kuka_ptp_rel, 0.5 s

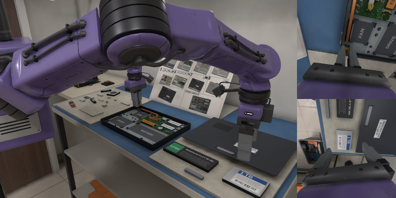R joints 130 50 29 80 98 82 -132, 555 -407 116, 0 0 -100, 87 50 0, 94. L joints 78 44 96 96 -67 -106 -170, 531 198 42, 3 0 -100, -97 -26 -3, 13. Torso joints 699. Base. Camera 94 -742 445, 44 83 -35, 87 -48 -4

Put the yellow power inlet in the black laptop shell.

L: PTP_REL {A1 -1.16, A2 0.11, A3 -0.88, A4 0.82, A5 -3.63, A6 2.35, A7 -0.01}
L: GRIP(8.0)
